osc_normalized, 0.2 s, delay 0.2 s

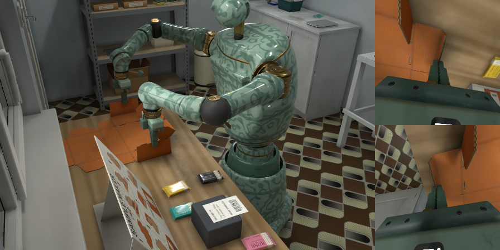R 551 -298 73, 1 2 -100, -5 100 2, 2. L 533 91 71, 1 1 -100, -5 100 1, 2. Base. Camera 855 1195 827, -33 -79 -51, -92 39 -1

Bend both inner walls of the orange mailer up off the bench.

[-0.021, 0.023, -0.001, 0.000, 0.000, 0.000, 1.00, -0.009, 0.024, -0.002, 0.000, 0.000, 0.000, 0.99, 0.000, 0.000, 0.000]
